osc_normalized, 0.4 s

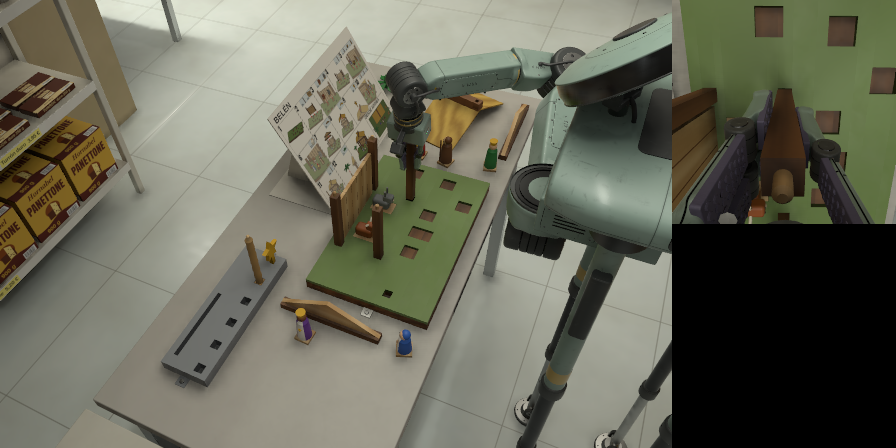R 547 -150 157, 0 -18 -98, -100 -1 0, 17. Base. Camera 164 861 1142, 34 -57 -74, -89 -45 -7

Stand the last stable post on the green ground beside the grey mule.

[-0.001, -0.001, -0.108, 0.004, -0.002, -0.002, 1.00, 0.000, 0.000, 0.000]
